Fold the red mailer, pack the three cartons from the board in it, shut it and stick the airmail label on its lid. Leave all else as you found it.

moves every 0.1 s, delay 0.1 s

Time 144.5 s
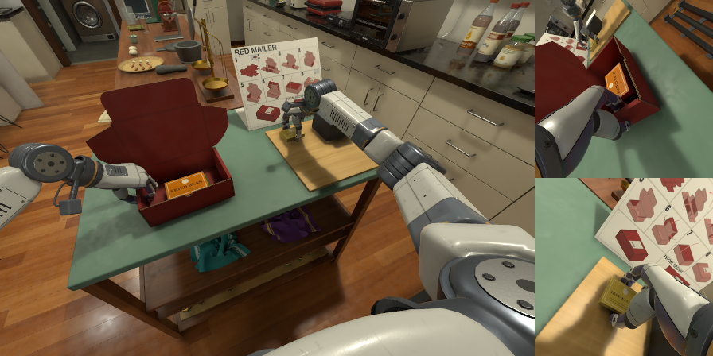C546 R523620426500600500456500590064t515507624i524586625m506586625r490540566l478540559e576581334 L416616341488599512417497445005t514461623i523442625m506440625r490457556l478458551e374578248

Rt500504500i500495500m500495500
Rt500504500i500495500m500495500
Rt500504500i500495500m500495500
Rt500503500i500499500m500499500
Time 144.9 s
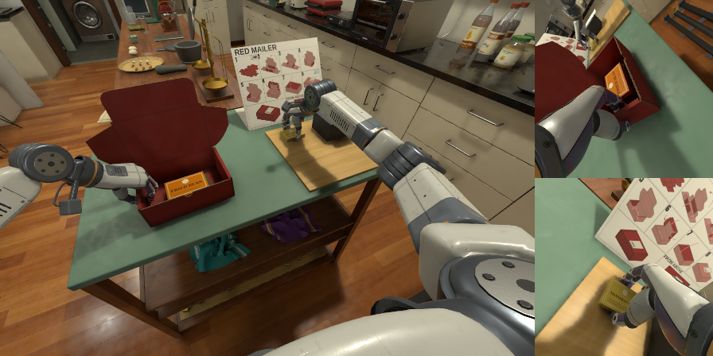C546 R523620426500600500456500590056t515510624i524581625m506581626r490540566l478540559e576581334 L416616341488599512417497445005t515461623i523442625m507440625r490457556l478458551e374578248

Rt500509500i499497500m500497499r500501499l501500499
Rt501515499i499495500m500495499r500500497l501500497
Rt501515498i499494499m500494498
R499498501t501515498i499492499m500492498r500500497l500500497
R499486501r500500497
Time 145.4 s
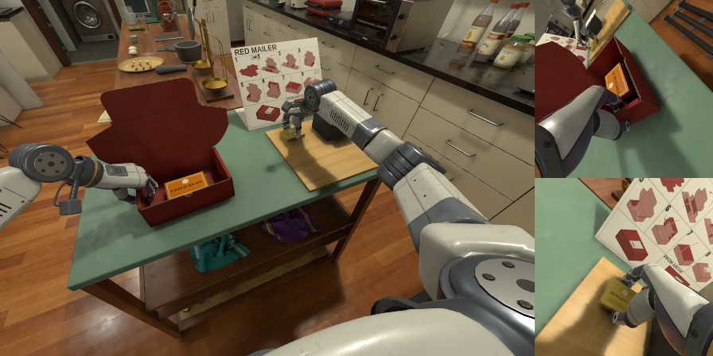C546 R523620426500600500456500590053t515512624i524580625m506581625r490540563l479540557e576581334 L416616341488599512417497445005t515461623i523442625m507440625r490457556l478458551e374578248

R499473500r500500497l500500498
R500465500r500500497l501501498
R500467500
R500479500i500492499r500501498l500501498
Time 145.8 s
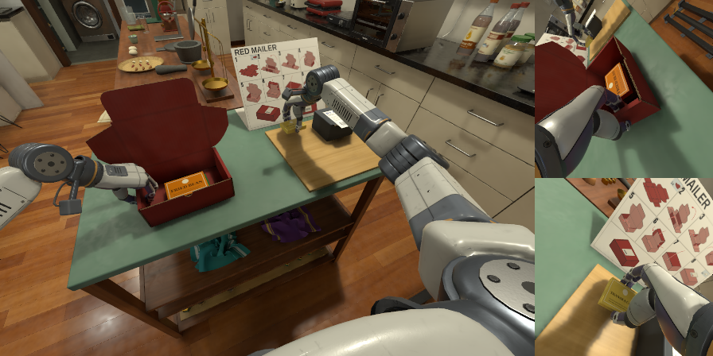C546 R523609426500600500456499590053t515512624i523580625m506580625r490540559l479540554e576578335 L416616341488599512417496445005t515461623i523442625m507440625r490457556l478458551e374578248

R500493500
hold
Rr499501498l500501498
R497500498
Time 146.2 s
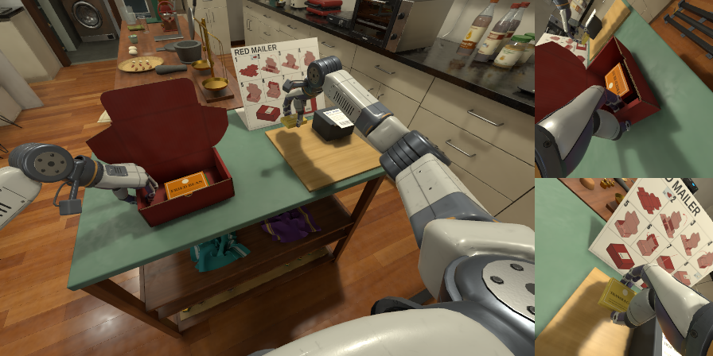C546 R523605426500600500456500590053t515512624i524580625m506580625r490541558l479541552e576575336 L416616341488599512417496445005t515461623i523442625m507440625r490457556l478458551e374578248

R489497487
R481494474r500502499
R473491462
R468490455e510501496
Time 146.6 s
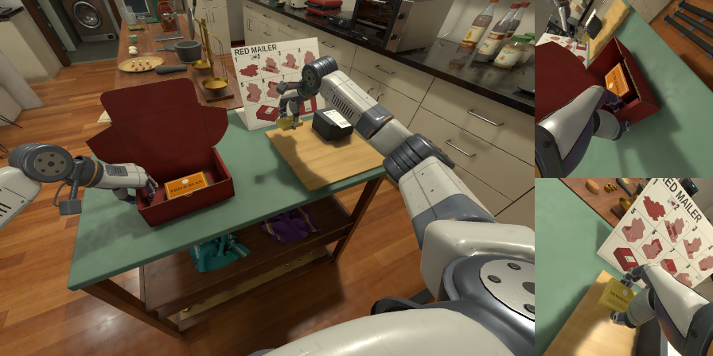C546 R518603418500600501456499590053t515512624i524580625m506580625r490542556l478542551e578577335 L416616341488599512417496445005t515461623i523442625m507440625r490457556l478458551e374578248

R465490453499499500500
R466489453
R466489453
R465489453
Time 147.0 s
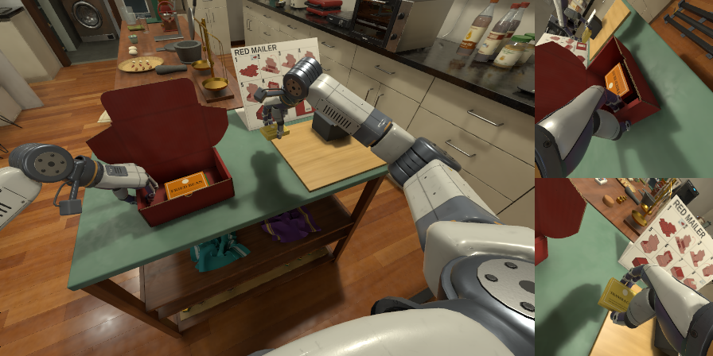C546 R504599398500600501455499589053t515512624i524580625m506580625r490543555l478542551e580578333 L416616341488599512417497445005t515461623i523442625m507440625r490457556l478458551e374578248

R464490453
R462491455
R457494462
R450498468
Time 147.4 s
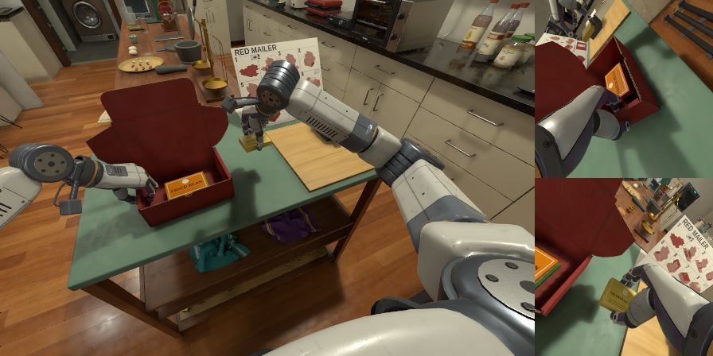C546 R488595379499600500455499589053t515512624i524580625m506580625r490543555l478542551e574579335 L416616341488599511417496445005t515461623i523442625m507440625r490457556l478458551e374578249

R447500474
R445501476500499499500e451498507
R445501477e451495505
R446501477
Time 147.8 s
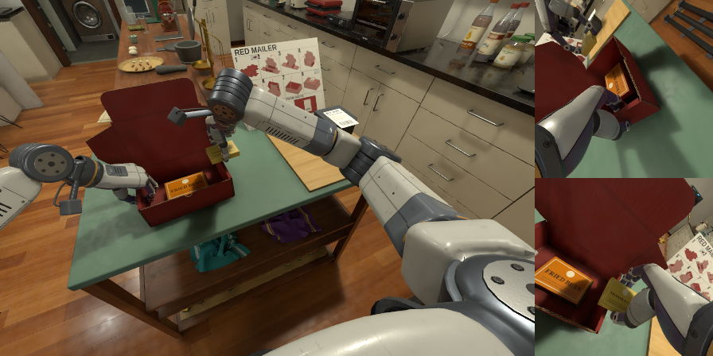C546 R465595367500600500455500589053t515512624i524580625m506580625r490543555l478542551e555580338 L416616341488599511417496445005t515461623i523442625m507440625r490457556l478458551e374578248

R451502479
R458504482
R468511486500500501500
R477521490
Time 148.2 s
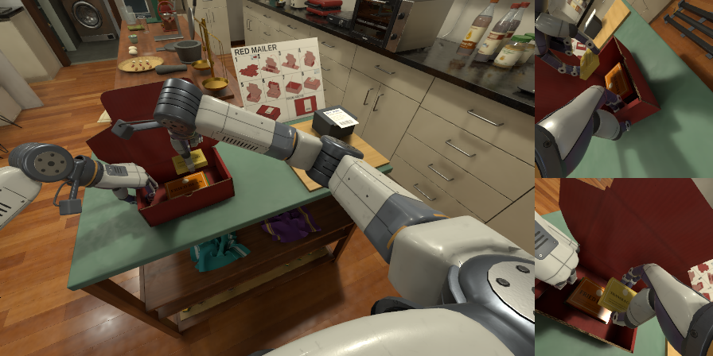C546 R446596358501600500455500589053t515512624i524580625m506580625r490543555l478542551e536579338 L416616341488599511417496445005t515461623i523442625m507440625r490457556l478458551e374578249

R487531495
R495535498
R500531500
R501524501e506509497
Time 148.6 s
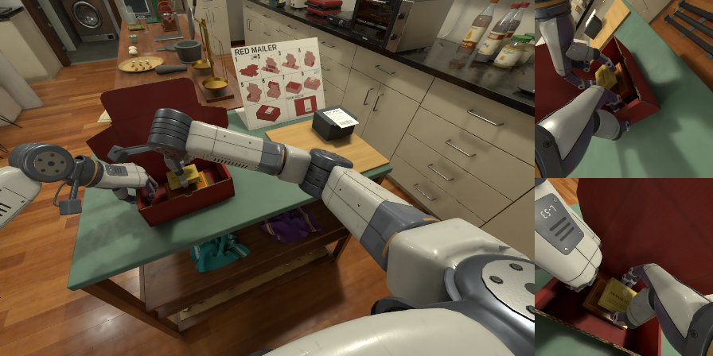C546 R441609356500600500455500589053t515512624i524580625m506580625r490543555l478542551e532585335 L416616341488599512417496445005t515461623i523442625m507440625r490457556l478458551e374578249

R500514501
hold
R500500500
hold
Rt500512499i500494500m500494499
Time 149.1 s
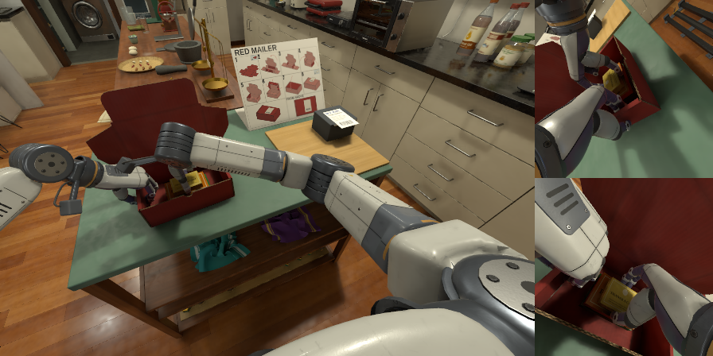C546 R441614356500600500455500589053t515512624i524580625m506580625r490543555l478542551e533588334 L416616341488599512417496445005t515461623i523442625m507440625r490457556l478458551e374578248

Rt500504500i500498500m500498500
Rt500499500i500501500m500501500
Rt500497500i500503500m500503500
Rt500495500i500505500m500505500
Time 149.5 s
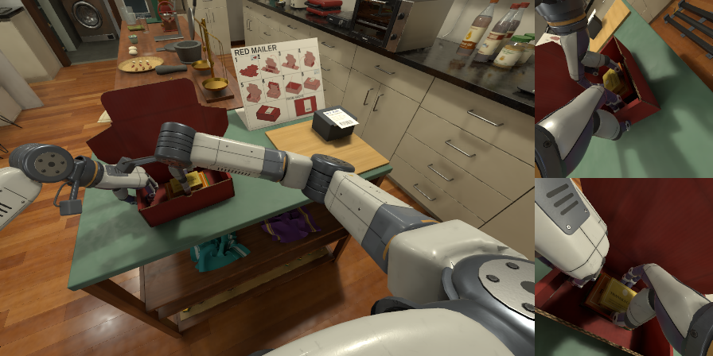C546 R441614356500600500455500589056t515510624i524581625m507582625r490543555l478542551e533588334 L416616341488599512417496445005t515461623i523442625m507440625r490457556l478458551e374578248

Rt500495500i500506500m500505500r500498504l500498504
Rt500498500r500499503l500499503
Ri499501500r500498506l501498506 Lt502486495m500505499
R500499500l500499503
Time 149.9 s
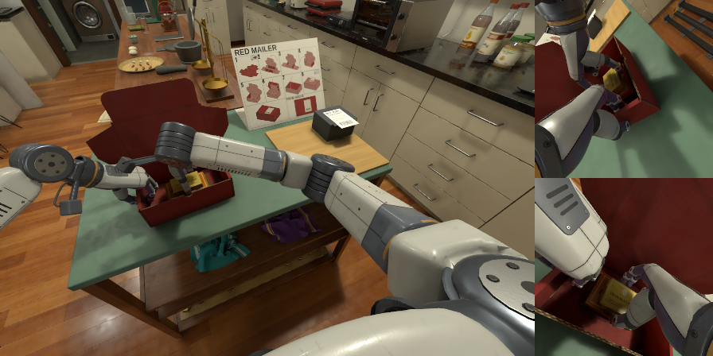C546 R441614356500600500455500589066t515506624i524587625m507587625r490542559l478540554e533588334 L416616341488599512417496445005t515461623i523442625m507440625r490457556l478458551e374578248

R500488500501500500500l500500503
R500476500502500501500r500500502l500500502
R500467499503500502500r500500502
R500467498503500502500r500500502
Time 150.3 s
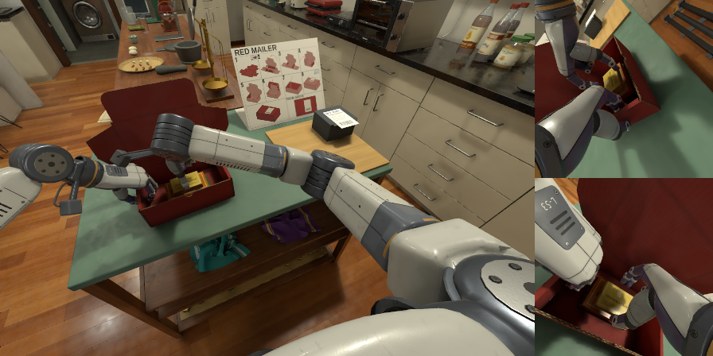C546 R441607356499600502455498589066t515506624i523587625m507587625r490540563l478540558e533586335 L416616341488599512417497445005t515461623i523442625m507440625r490457556l478458551e374578248

R500478499r500500502l501500501
Rr500500502
hold
Rl500500501
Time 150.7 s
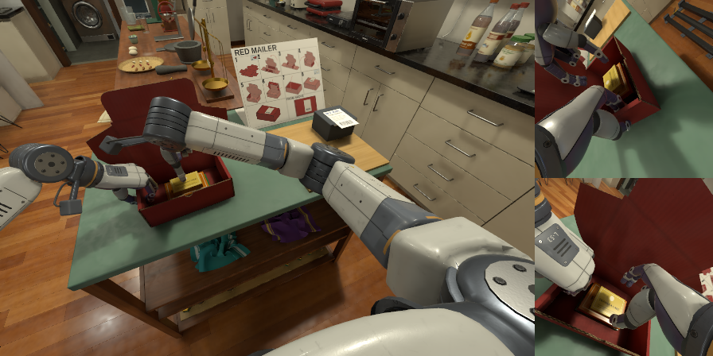C546 R441599356497600504455495589066t515506624i523587625m507587625r490540566l479539559e532582336 L416616341488599512417497445005t514461623i523442625m507440625r490457556l478458551e374578248

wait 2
R500483501503500501500t500512500i500488500m500488500
R499465501505500502500e497481506
R499451501507500503500t500511500i500488500m500488500e495474507
R499445501508501504500t500509500i500495500e493472506
